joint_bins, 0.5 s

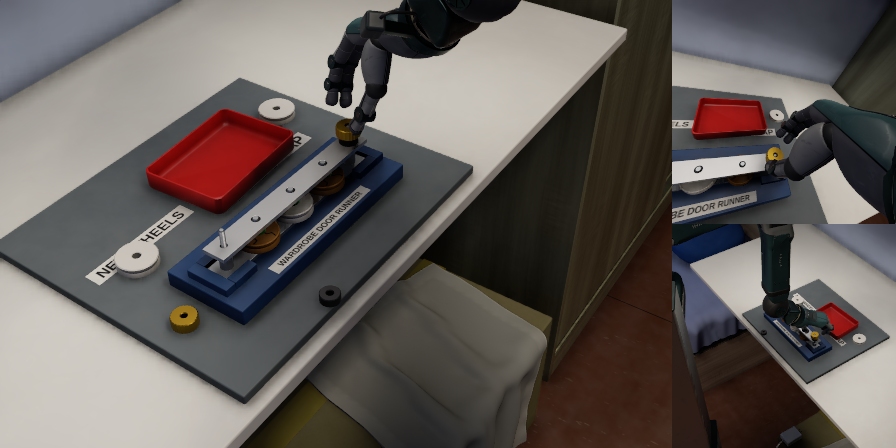R joints 74 70 112 -46 31, 224 -471 107, 35 -8 -93, -15 -99 3, 39, tips 15 20 124, 23 74 125, 6 74 125. Torso joints 937. Base. Camera 600 249 639, -34 -68 -65, -88 47 -3

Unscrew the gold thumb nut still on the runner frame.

128 140 120 121 128 77 128 132 128 128 124 128 128 124 128 128 128 128 128
